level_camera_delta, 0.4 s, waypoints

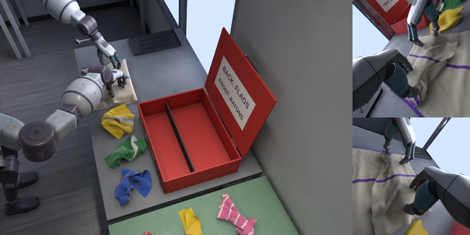R -324 1200 1157, 0 100 1, 44 -1 90, 60, tips 21 18 153, 30 98 155, 6 98 155. L -386 1201 1347, 0 100 0, -89 0 45, 60, tips 21 -17 153, 30 -98 154, 6 -98 155. Base. Camera 1254, 0 78 63, 100 0 0

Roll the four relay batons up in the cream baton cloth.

R504500501500500500501t500500500i500500500m500500500 L503501502500500500500t500500500i500500500m500499499 B500500500
